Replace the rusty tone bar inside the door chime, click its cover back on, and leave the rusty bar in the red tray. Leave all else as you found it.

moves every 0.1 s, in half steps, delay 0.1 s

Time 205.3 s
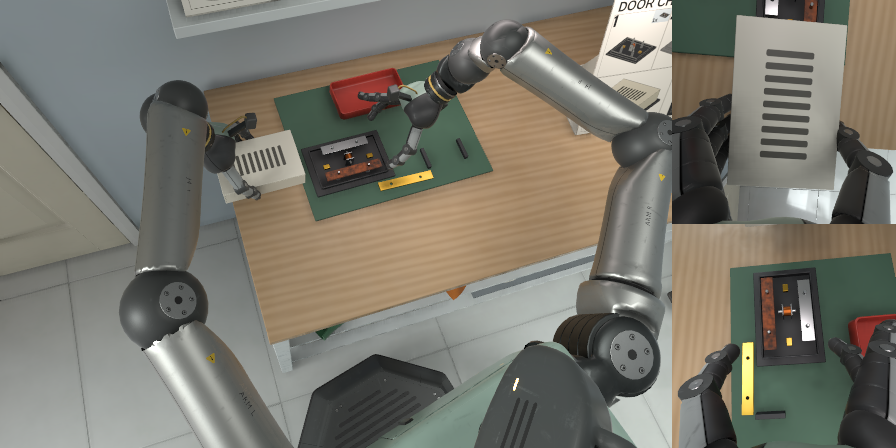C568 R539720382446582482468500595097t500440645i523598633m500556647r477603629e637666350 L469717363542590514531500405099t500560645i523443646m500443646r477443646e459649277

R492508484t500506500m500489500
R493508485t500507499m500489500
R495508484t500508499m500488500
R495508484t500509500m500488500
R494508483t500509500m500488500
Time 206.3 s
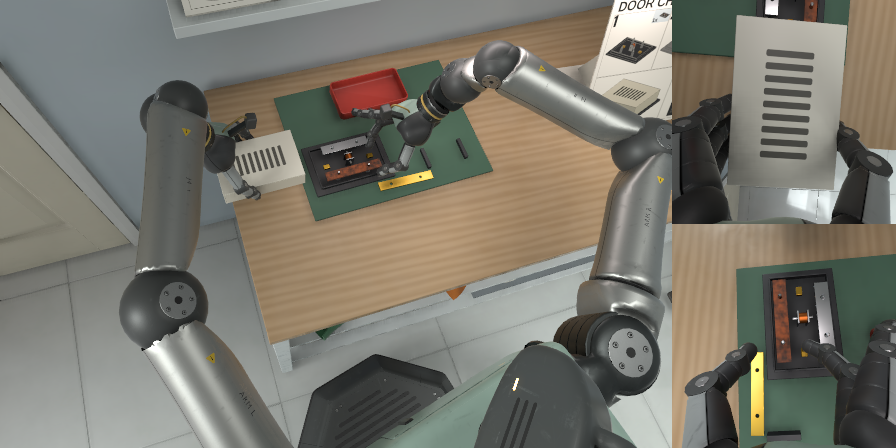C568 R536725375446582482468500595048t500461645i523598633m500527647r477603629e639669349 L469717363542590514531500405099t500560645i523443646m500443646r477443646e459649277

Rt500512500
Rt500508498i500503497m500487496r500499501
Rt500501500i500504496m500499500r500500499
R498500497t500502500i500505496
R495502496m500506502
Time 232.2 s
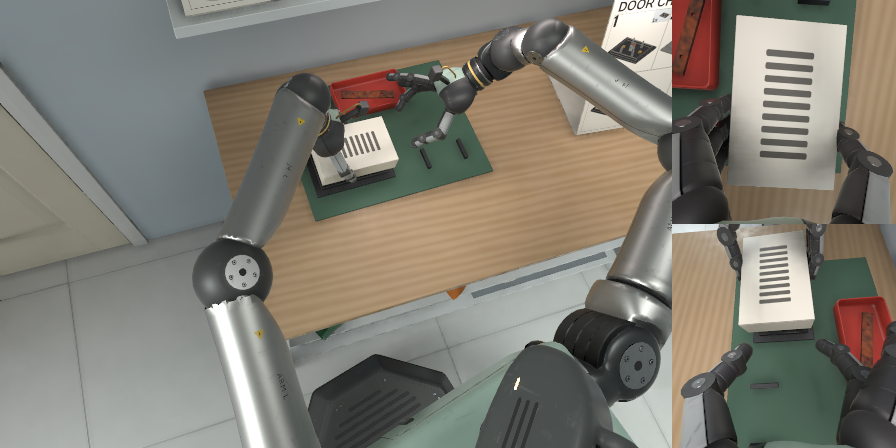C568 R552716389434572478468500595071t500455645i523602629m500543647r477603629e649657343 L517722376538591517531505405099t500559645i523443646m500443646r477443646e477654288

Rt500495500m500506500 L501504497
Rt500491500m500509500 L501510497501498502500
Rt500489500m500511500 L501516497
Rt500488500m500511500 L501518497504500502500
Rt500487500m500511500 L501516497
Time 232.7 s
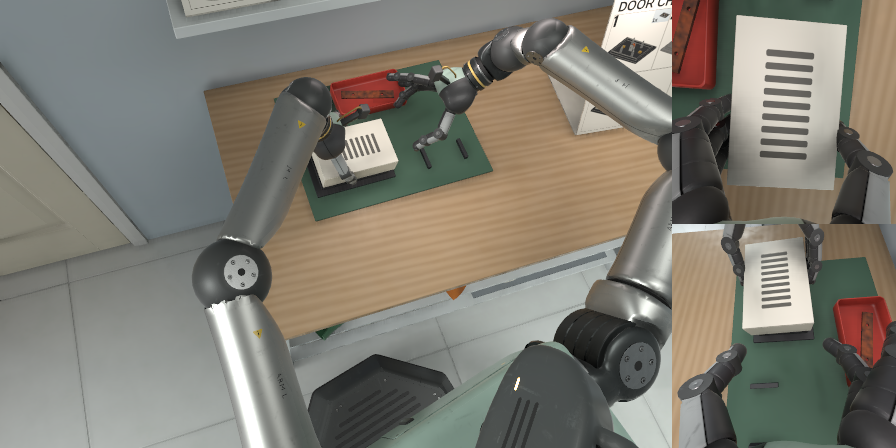C568 R553716389434572478468500595089t500446645i523602629m500553647r477603629e649657343 L517725376537591518532505405099t500559645i523443646m500443646r477443646e477655289

Rt500488500m500511500 L501512497
Rt500488499m500511499 L501512497501500502500
Rt500487499m500511499 L501510497
Rt500492500m500509499 L502508496
Rt500495500m500505500 L500506496
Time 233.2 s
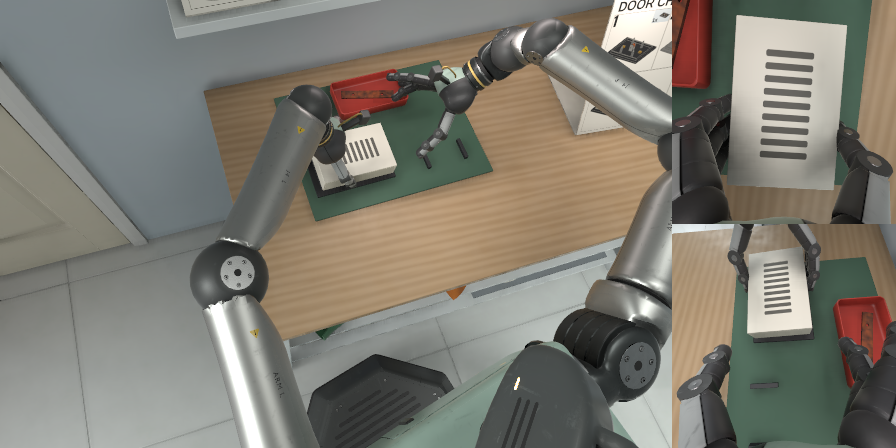C568 R553716389434572478468500595125t500428645i523602629m500571646r477603629e649657343 L517729377536592519532507405099t500559645i523443646m500443646r477443646e475658289

Rt500498500 L496502498
L495500499
Rt500499500 L495498499
L493498500
L493500500498500497500
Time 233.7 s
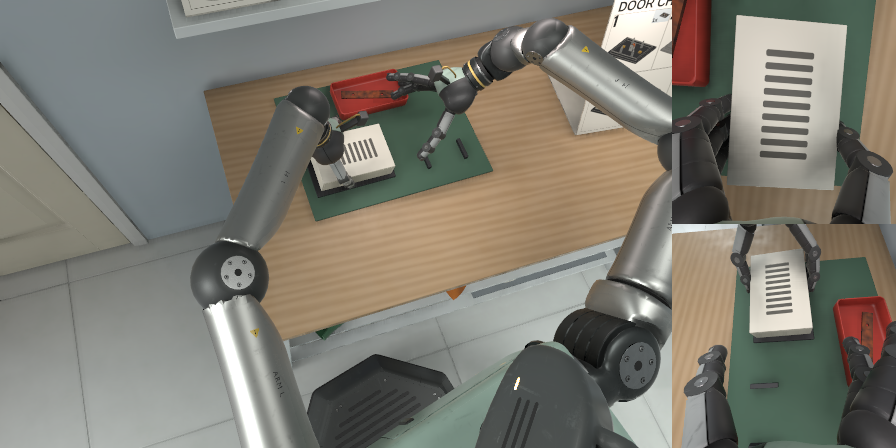C568 R553716389434572478468500595126t500425645i523602629m500574647r477603629e649657343 L516730377536591519532507405099t500559645i523443646m500443646r477443646e475658289

L495504499496500493500
R499498498 L495506499495500491500
L495508499494500494500
L496508498
L498506497499500498500
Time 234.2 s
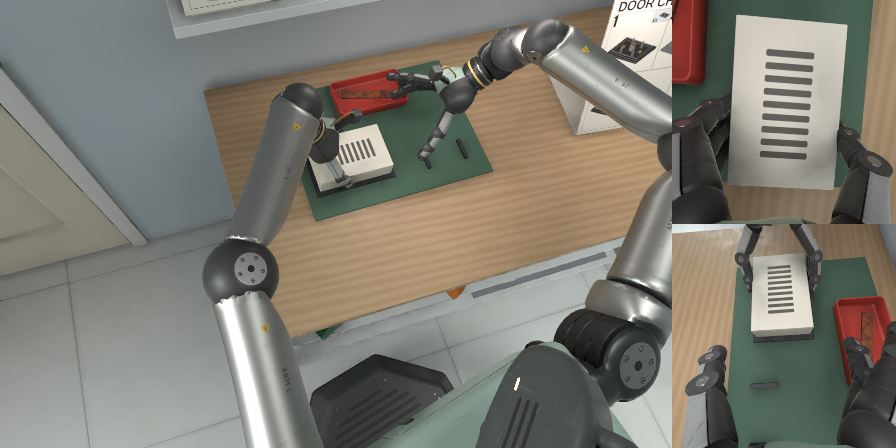C568 R553716389434572478468500595126t500424645i523602629m500574647r477603629e649657343 L515732378541590514531501405099t500560645i523443646m500443646r477443646e479660290

hold
L498504497
hold
Lt500461498i500522500m500523500
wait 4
R498498497
hold
hold
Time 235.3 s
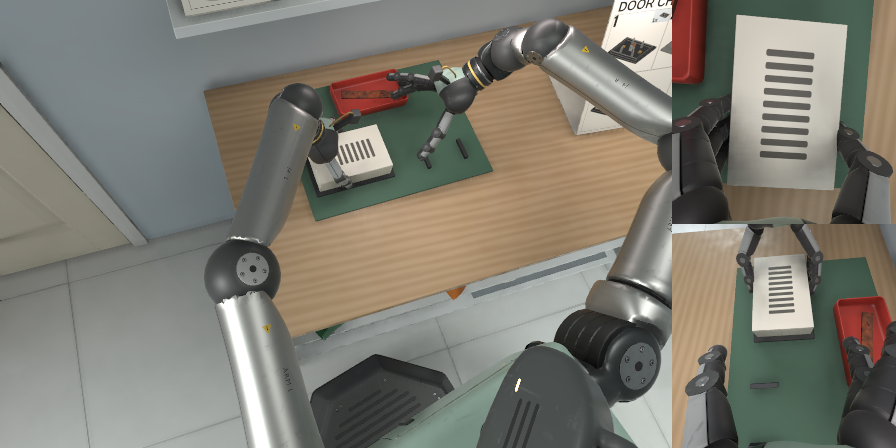C568 R552716389434572478468500595126t500424645i523602629m500574647r477603629e649657343 L515732378541590515531501405099t500560645i523443646m500443646r477443646e479661291

R499498498
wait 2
L500508496499500503500
L500512496
L501516495498498504500
L502520496497498507500
L502524496497500507500
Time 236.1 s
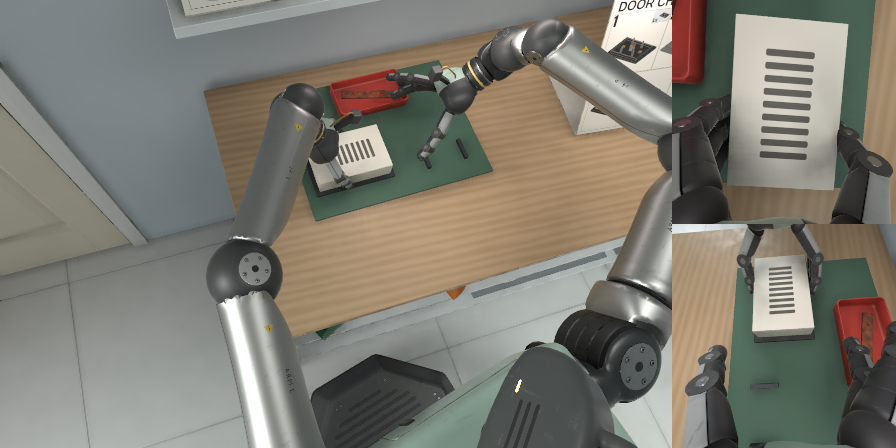C568 R552715389434572478468500595126t500424645i523602629m500574647r477603629e649657343 L515733378540591515532501405099t500559645i523443646m500443646r477443646e480661291

L502528496t500462498r500522501
L501526495498500504500
L501526495
hold
hold
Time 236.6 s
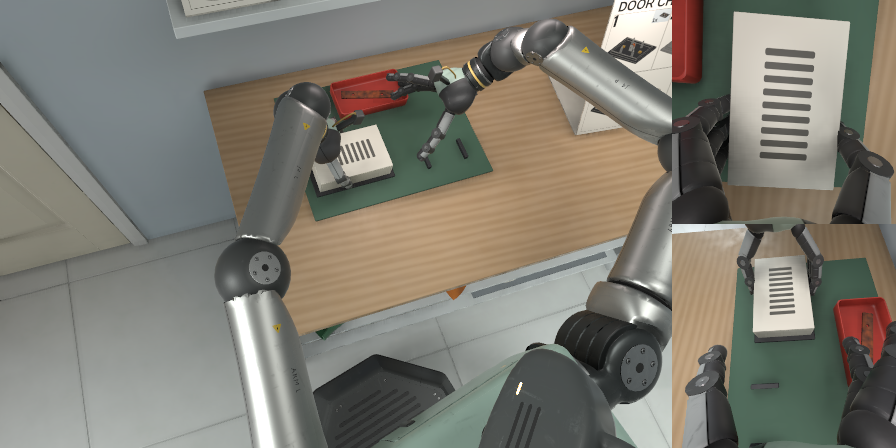C568 R552715389434572478468500595126t500424645i523602629m500574647r477603629e648657343 L515733378538592514531502405099t500559645i523443646m500443646r477443646e482661292

L501520495498500501500
L501514495499500498500
L501508495
L501502495501500497500
L501498495501500497500
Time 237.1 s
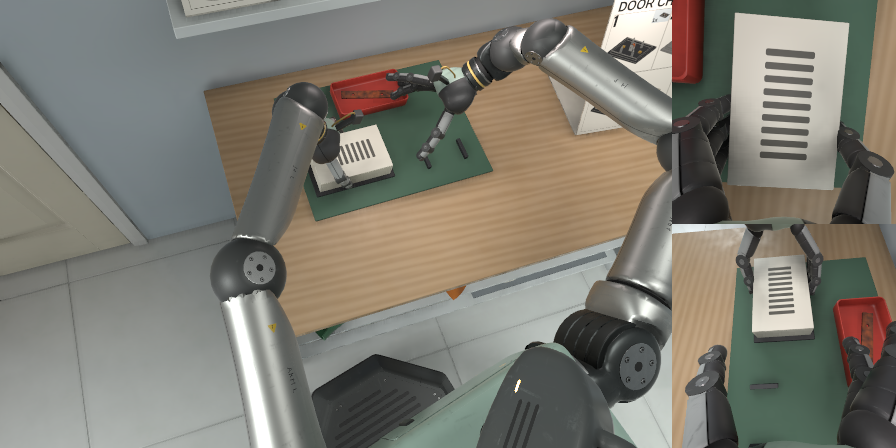C568 R552716389434572478468500595126t500424645i523602629m500574647r477603629e648657343 L515733378539591514531501405099t500560645i523443646m500443646r477443646e481661291

L501494495501500497500
L501490495501500497500
L500488496501500497500
L500490496
hold
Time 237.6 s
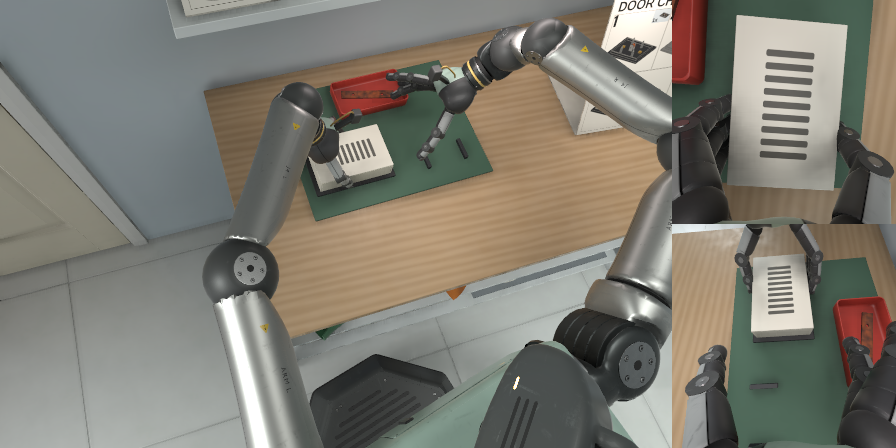C568 R552716389434572478468500595126t500424645i523602629m500574647r477603629e649657343 L515732378541590515532501405099t500560645i523443646m500443646r477443646e479661291

hold
hold
L500498496500500500500
L500502496
L500504496499500503500
L500504496
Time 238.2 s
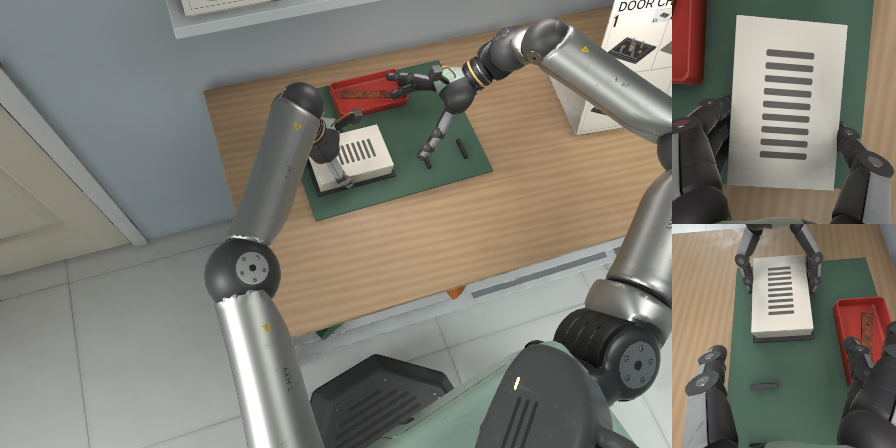C568 R552716389434572478468500595126t500424645i523602629m500574647r477603629e649657343 L516733378540590514532501405099t500560645i523443646m500443646r477443646e479661291

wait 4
L500500496t500481501i500511501m500511501r500511501
L500498496t500501500i500500501m500500501r500500501
Li500499500m500499500r500499500
hold
L500496496t500500501i500499500m500499500r500499500
R500496496 L500494496
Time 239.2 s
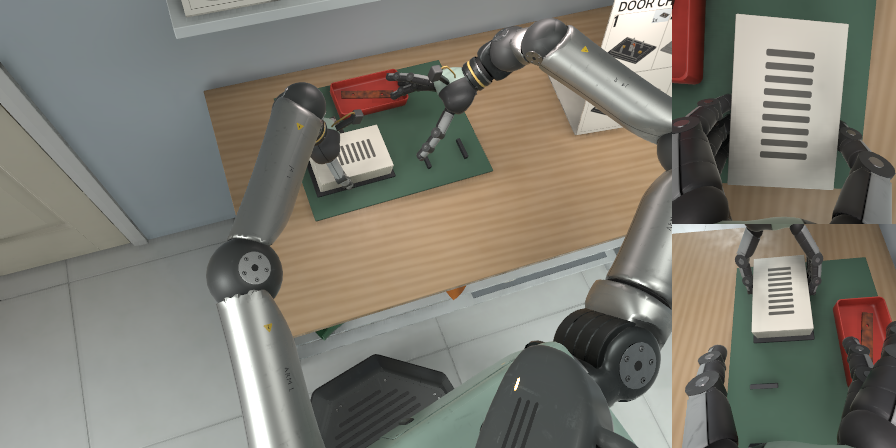C568 R552716389434572478468500595126t500424645i523602629m500574647r477603629e649657343 L516733378540591514532501405103t500562644i523441646m500441646r477441647e480661291

R505494492 L497488495t500504500i500495500m500495500r500495500
R509494488501500497500 L496480493t500507500i500493500m500493500r500493500
R513492483501500495500 L492468491t500510499i500491500m500491500r500490500e499476494
R515488479501500495500 L486458485501500497500t500507501i500492501m500491501r500492501e487474489
R517486478501502495500 L472452473503500493500t500507500i500493501m500493500r500493500
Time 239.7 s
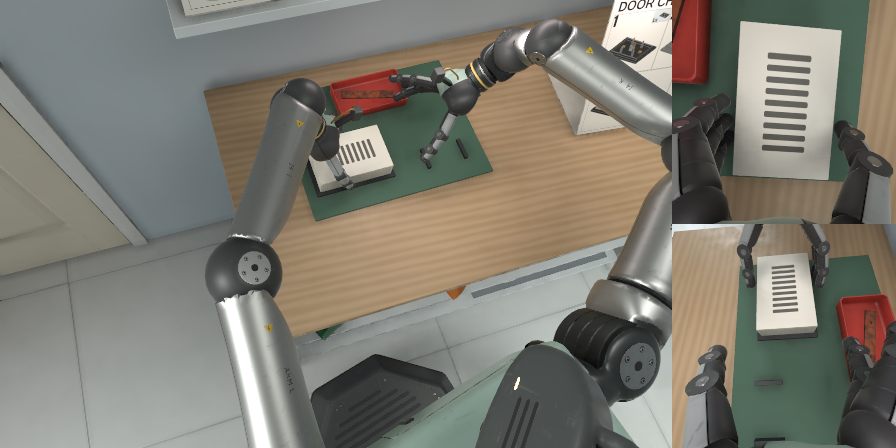C568 R554715387436573478468500595126t500424645i523602629m500574647r477603629e650656342 L515729377540591514532501405117t500569645i523434646m500434646r477433647e479658290

R517488478503502493500 L463454462503500489500i500495500m500496500r500496500
R517488478503500493500 L454458451504500484500i500498500
R519488477501498495500 L451460443505500481500
R517488478501500495500 L450462441505500481500
R516490481501500495500 L456464447504502484500
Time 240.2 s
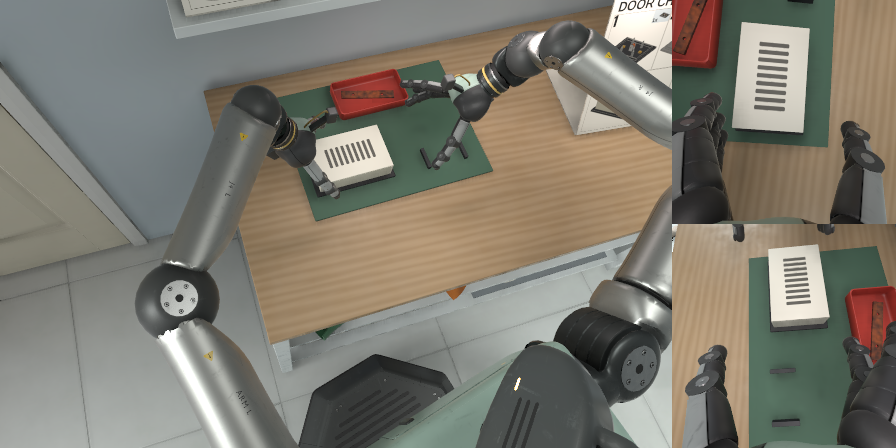C568 R559712382439577480468500595126t500424645i523602629m500574647r477603629e655655338 L505717367549585518532501405126t500575645i523426647m500426646r477426647e458655279

R514492484 L466474460503502486500
R508496490 L479484473501500490500e472502473
R503498493502500499500 L489492486
hold
hold
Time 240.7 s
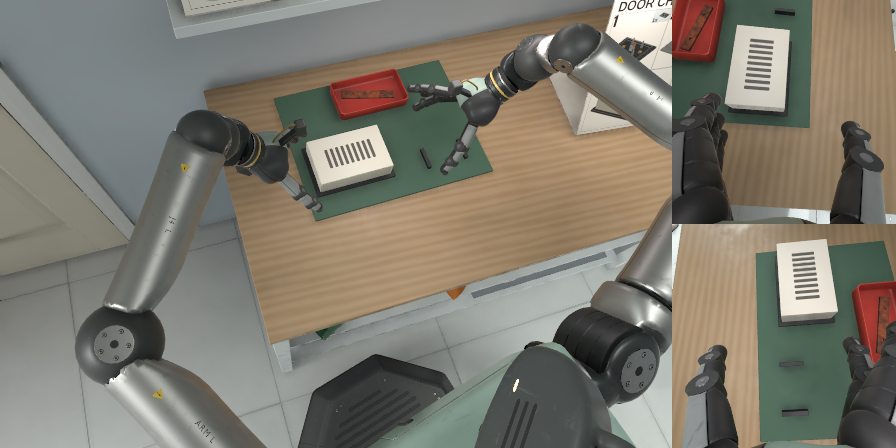C568 R562711379441579481469500595126t500424645i523602629m500574647r477603629e658656337 L497711358558579520532500405126t500576645i523426647m500426646r477426647e445656268

hold
hold
hold
hold
hold
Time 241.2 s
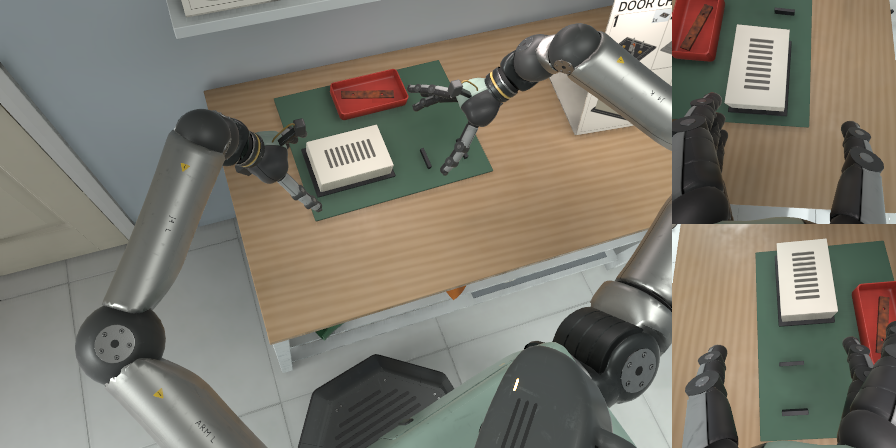C568 R562711378442579481469499595126t500424645i523602629m500574647r477603629e658656337 L497711358558579519532500405126t500576645i523426647m500426646r477426647e445656268

hold
hold
hold
hold
hold
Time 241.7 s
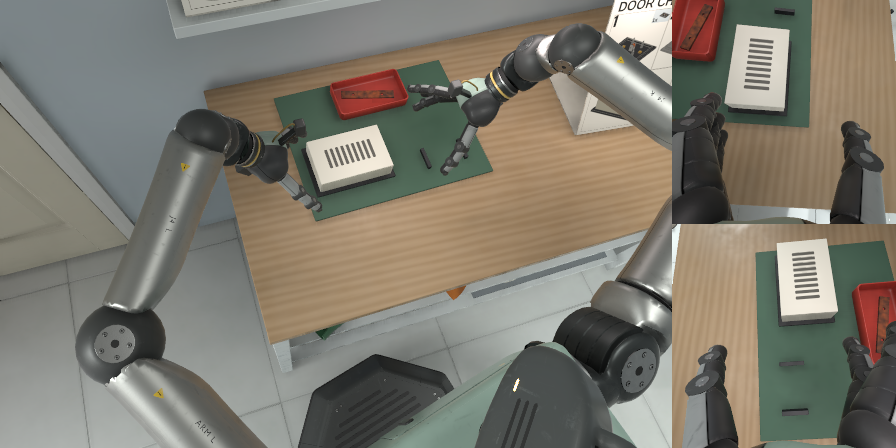C568 R562711378441579481469499595126t500424645i523602629m500574647r477603629e658656337 L497711358558579519532500405126t500576645i523426647m500426646r477426647e445656268

done
